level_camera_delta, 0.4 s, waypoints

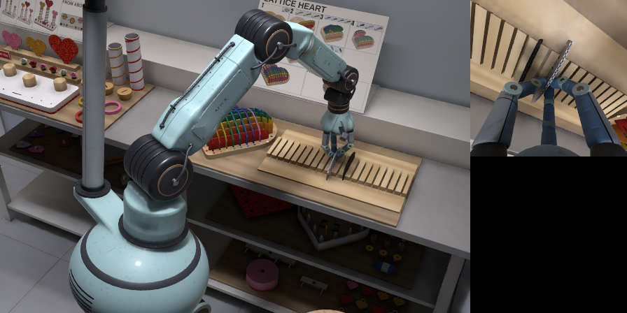R 299 1059 1388, 5 100 -3, -89 6 45, 4, tips 0 -12 147, 9 5 146, -6 4 147. Base. Camera 1906, 0 61 79, 100 0 0

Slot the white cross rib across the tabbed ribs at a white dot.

R500490500500500500496t500513494i486492491m513492490 B500500500
